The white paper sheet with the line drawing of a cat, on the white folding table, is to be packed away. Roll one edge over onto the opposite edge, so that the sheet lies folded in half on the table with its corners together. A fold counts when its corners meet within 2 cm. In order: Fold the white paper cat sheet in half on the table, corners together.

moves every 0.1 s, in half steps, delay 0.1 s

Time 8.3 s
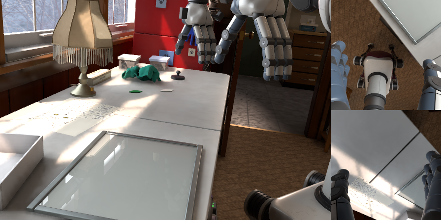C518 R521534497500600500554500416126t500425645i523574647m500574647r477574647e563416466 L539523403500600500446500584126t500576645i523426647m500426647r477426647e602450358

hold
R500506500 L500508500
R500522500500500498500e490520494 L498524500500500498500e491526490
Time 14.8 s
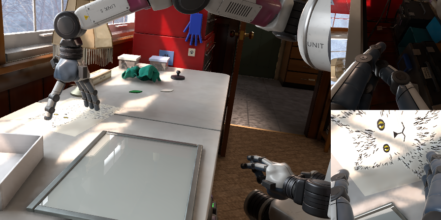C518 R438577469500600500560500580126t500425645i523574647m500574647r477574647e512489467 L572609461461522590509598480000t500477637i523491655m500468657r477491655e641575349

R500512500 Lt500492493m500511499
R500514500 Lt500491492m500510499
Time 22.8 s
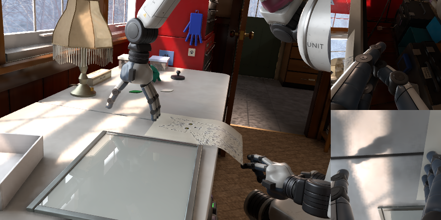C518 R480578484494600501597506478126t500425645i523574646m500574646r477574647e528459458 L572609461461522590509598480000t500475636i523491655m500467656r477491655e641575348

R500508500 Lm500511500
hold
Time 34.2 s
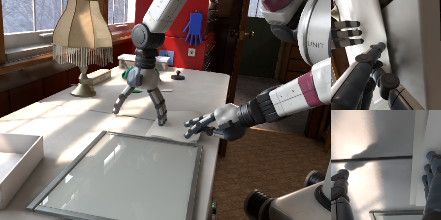C518 R485581483496600501598505478126t500425645i523574647m500574646r477574647e528459458 L527583455434559547548581466000t500474640i523490656m500463658r477490656e578511359

Lm500524499e531580474
Lm500526498e535582480
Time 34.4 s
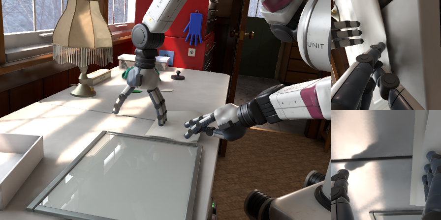C518 R485581483496600501598504478126t500425645i523574647m500574647r477574647e528459458 L527583456434559547548581466000t500474640i523490656m500463658r477490656e581519356

Lt500489492m500524499r500501500e537582486
L498490500500500500500m500528498e524552491
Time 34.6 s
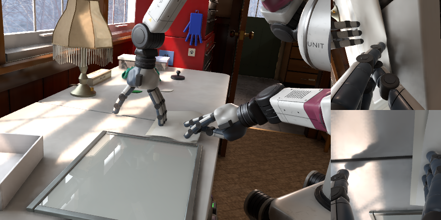C518 R485581483496600501598505478126t500425645i523574647m500574647r477574647e528459458 L527583456434559547548581466000t500474640i523490656m500462658r477490656e584527354

L498470500498500498500i500502499e504504494
L501458514498504498500i500501499
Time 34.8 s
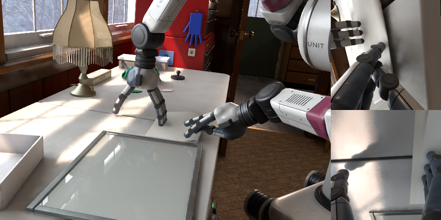C518 R485581483496600501598504478126t500425645i523574647m500574647r477574647e528459458 L527581455434559547548581466000t500474640i523491656m500462658r477491656e587533353

Rr500499500 L506460536500508498500
L511472557500512500500i500499501m500523499
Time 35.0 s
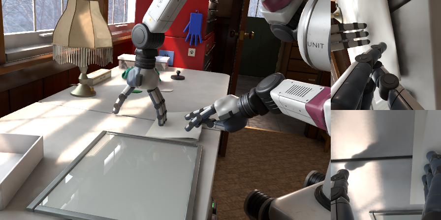C518 R485581483496600501598505479126t500425645i523574647m500574647r477574647e528459458 L528577457436560547548580464000t500474640i523492655m500463658r477491656e586530353

L513484569500514500500i500499501m500527498e474492543
L514492575502516500500t500490492m500526497e478502547
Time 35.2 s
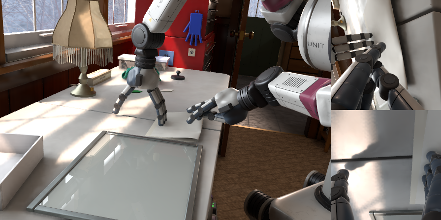C518 R485581483496600501598505479126t500425645i523574647m500574647r477574647e528459458 L529574464438560550547580462000t500474640i523490656m500462658r477491656e583527357

L514494575502516502500t500490493m500526497
L513502571502514502500i500501499m500523498
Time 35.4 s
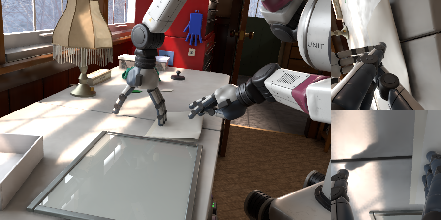C518 R485581483496600501598504479126t500425645i523574647m500574647r477574647e528459458 L531574472441560554544580460000t500474640i523493655m500464657r477491656e580528362

Rm500500499 L511516561502512502500t500491492i500501499m500523498
L508532540502510502500t500492492i500501499
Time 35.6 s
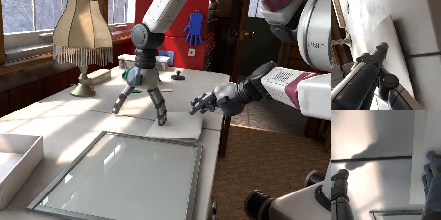C518 R485581483496600501598505478126t500425645i523574647m500574647r477574647e528459458 L532574479443559557542581458000t500473640i523496655m500464657r477491656e578528367

Rr500499500 L505542518t500492491i500493501m500523499e507534514
Rr500500501 L502540504t500490490m500522499e510532504
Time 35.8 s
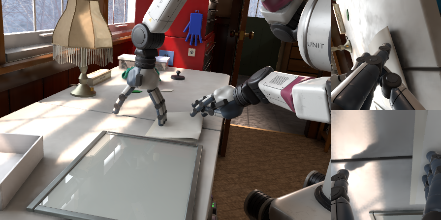C518 R485581483496600501598504478126t500425645i523574647m500574646r477574647e528459458 L533578483444558559540581457000t500475640i523501653m500465657r477491656e578530371

Rm500500501r500500501 L500532498t500488489m500522499e508524500
L498518498t500487489e504512500
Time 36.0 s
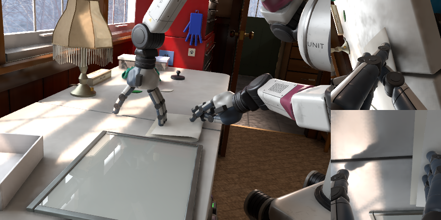C518 R485581483496600501598505478126t500425645i523574647m500574646r477574647e528459458 L533582483444558559539581458000t500476640i523498654m500465658r477491656e579533372

Rr500499500 Lt500484487i500494501m500521499e502504500
Li500501499m500521499
